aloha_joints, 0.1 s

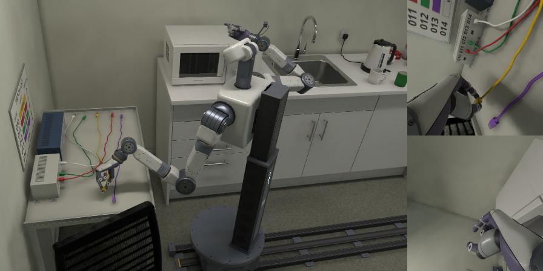R joints 106 130 -67 136 -68 18 -73, 341 -407 573, 62 69 37, 77 -63 -12, 14, tips 15 26 125, 16 67 125, 6 44 75, -10 40 66, -21 39 59. L joints 9 14 27 112 -20 -88 -12, 430 558 56, -27 44 -86, -85 -53 0, 1, tips 14 -36 124, 17 -59 126, 6 -44 66, -10 -40 58, -21 -40 53. Torso joints 656. Base. Camera -519 1539 1303, 36 -74 -57, -87 -49 8
[0.164, 0.252, 0.474, 1.951, -0.342, -1.544, -0.204, 0.01, 0.014, -0.036, 0.124, 0.017, -0.059, 0.126, 0.006, -0.044, 0.066, -0.010, -0.040, 0.058, -0.021, -0.040, 0.053, 1.846, 2.264, -1.172, 2.375, -1.190, 0.316, -1.274, 0.15, 0.015, 0.026, 0.125, 0.016, 0.067, 0.125, 0.006, 0.044, 0.075, -0.010, 0.040, 0.066, -0.021, 0.039, 0.059, 0.656, 0.000, 0.000, 0.000]

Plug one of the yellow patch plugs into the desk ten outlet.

[0.158, 0.309, 0.504, 2.012, -0.159, -1.565, -0.355, 0.00, 0.019, -0.060, 0.114, 0.020, -0.035, 0.115, 0.006, -0.044, 0.063, -0.010, -0.041, 0.057, -0.021, -0.041, 0.052, 1.844, 2.264, -1.171, 2.375, -1.192, 0.315, -1.273, 0.15, 0.015, 0.026, 0.125, 0.015, 0.067, 0.125, 0.006, 0.044, 0.075, -0.010, 0.040, 0.066, -0.020, 0.039, 0.059, 0.656, 0.000, 0.000, 0.000]
